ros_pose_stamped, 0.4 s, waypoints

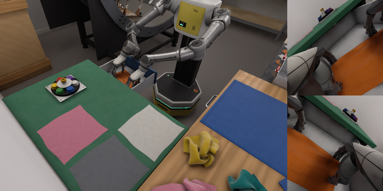R 693 -233 704, 5 0 -100, 99 -14 5, 63, tips 12 11 134, 26 90 136, 7 90 135, -11 43 71. L 724 -40 704, 5 -1 -100, -98 18 -5, 71, tips 12 -7 133, 26 -94 135, 7 -94 135, -11 -44 72. Base. Camera 1431 614 1593, -55 -43 -71, -66 75 6
right_pose: {position: {x: 0.6926, y: -0.2335, z: 0.7043}, orientation: {x: 0.756, y: 0.654, z: 0.017, w: 0.018}}
right_gripper: {position: 0.0628}
right_thumb: {thumb_x: 0.0121, thumb_y: 0.0113, thumb_z: 0.1342}
right_index: {index_x: 0.0258, index_y: 0.0904, index_z: 0.1356}
right_middle: {middle_x: 0.0073, middle_y: 0.0902, middle_z: 0.1352}
right_ring: {ring_x: -0.0107, ring_y: 0.0434, ring_z: 0.0713}
left_pose: {position: {x: 0.7238, y: -0.0405, z: 0.7036}, orientation: {x: -0.638, y: 0.769, z: -0.018, w: 0.015}}
left_gripper: {position: 0.0710}
left_thumb: {thumb_x: 0.0115, thumb_y: -0.0072, thumb_z: 0.1335}
left_index: {index_x: 0.0257, index_y: -0.0944, index_z: 0.1354}
left_middle: {middle_x: 0.0070, middle_y: -0.0944, middle_z: 0.1352}
left_ring: {ring_x: -0.0108, ring_y: -0.0436, ring_z: 0.0715}
base: {forward: 0.0000, left: 0.0000, turn_left: 0.000}

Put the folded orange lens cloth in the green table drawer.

right_pose: {position: {x: 0.6905, y: -0.2329, z: 0.7027}, orientation: {x: 0.757, y: 0.653, z: 0.018, w: 0.019}}
right_gripper: {position: 0.0528}
right_thumb: {thumb_x: 0.0132, thumb_y: 0.0202, thumb_z: 0.1337}
right_index: {index_x: 0.0258, index_y: 0.0863, index_z: 0.1356}
right_middle: {middle_x: 0.0063, middle_y: 0.0859, middle_z: 0.1352}
right_ring: {ring_x: -0.0107, ring_y: 0.0434, ring_z: 0.0693}
left_pose: {position: {x: 0.7219, y: -0.0399, z: 0.7024}, orientation: {x: -0.638, y: 0.769, z: -0.020, w: 0.018}}
left_gripper: {position: 0.0595}
left_thumb: {thumb_x: 0.0126, thumb_y: -0.0173, thumb_z: 0.1342}
left_index: {index_x: 0.0257, index_y: -0.0901, index_z: 0.1354}
left_middle: {middle_x: 0.0070, middle_y: -0.0901, middle_z: 0.1352}
left_ring: {ring_x: -0.0108, ring_y: -0.0436, ring_z: 0.0695}
